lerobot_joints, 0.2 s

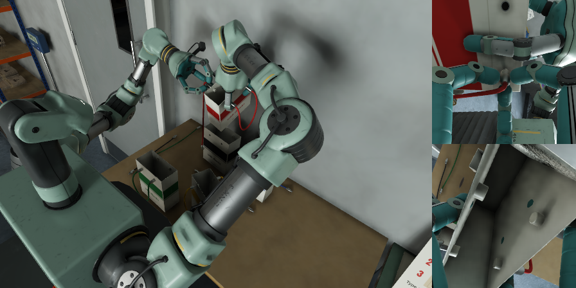R joints 131 16 -102 84 -95 88 -43, 558 -2 1339, 42 20 -89, -5 -97 -24, 67, tips 0 -49 147, 33 21 146, -29 23 144. L joints 72 24 -19 93 -106 104 -49, 513 55 1365, 3 -96 -27, 9 -27 96, 14, tips 0 17 132, 13 -7 133, -12 -6 133. Torso joints 452. Base. Camera -44 -408 1801, 59 44 -68, 64 -76 6
{"right_j1.pos": 131.0, "right_j2.pos": 16.1, "right_j3.pos": -102.2, "right_j4.pos": 83.9, "right_j5.pos": -95.0, "right_j6.pos": 87.6, "right_j7.pos": -42.7, "right_grip.pos": 47, "right_thumb_x.pos": 0.0, "right_thumb_y.pos": -49.1, "right_thumb_z.pos": 146.5, "right_index_x.pos": 33.3, "right_index_y.pos": 20.6, "right_index_z.pos": 145.7, "right_middle_x.pos": -29.2, "right_middle_y.pos": 22.7, "right_middle_z.pos": 144.4, "left_j1.pos": 71.6, "left_j2.pos": 24.1, "left_j3.pos": -18.7, "left_j4.pos": 93.3, "left_j5.pos": -105.9, "left_j6.pos": 103.5, "left_j7.pos": -49.5, "left_grip.pos": 10, "left_thumb_x.pos": 0.0, "left_thumb_y.pos": 16.7, "left_thumb_z.pos": 132.0, "left_index_x.pos": 12.7, "left_index_y.pos": -6.9, "left_index_z.pos": 132.5, "left_middle_x.pos": -12.4, "left_middle_y.pos": -6.1, "left_middle_z.pos": 132.8, "t1.pos": 452.0, "forward.pos": 0.0, "left.pos": 0.0, "turn_left.pos": 0.0}

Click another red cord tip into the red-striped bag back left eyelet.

{"right_j1.pos": 131.0, "right_j2.pos": 16.2, "right_j3.pos": -102.1, "right_j4.pos": 84.0, "right_j5.pos": -95.0, "right_j6.pos": 87.5, "right_j7.pos": -42.8, "right_grip.pos": 37, "right_thumb_x.pos": 0.0, "right_thumb_y.pos": -37.1, "right_thumb_z.pos": 145.0, "right_index_x.pos": 29.5, "right_index_y.pos": 12.8, "right_index_z.pos": 144.7, "right_middle_x.pos": -24.3, "right_middle_y.pos": 17.6, "right_middle_z.pos": 143.4, "left_j1.pos": 71.6, "left_j2.pos": 24.1, "left_j3.pos": -18.7, "left_j4.pos": 93.3, "left_j5.pos": -105.9, "left_j6.pos": 103.5, "left_j7.pos": -49.5, "left_grip.pos": 31, "left_thumb_x.pos": 0.0, "left_thumb_y.pos": 32.1, "left_thumb_z.pos": 133.6, "left_index_x.pos": 27.0, "left_index_y.pos": -15.1, "left_index_z.pos": 132.5, "left_middle_x.pos": -27.2, "left_middle_y.pos": -15.2, "left_middle_z.pos": 132.8, "t1.pos": 452.0, "forward.pos": 0.0, "left.pos": 0.0, "turn_left.pos": 0.0}
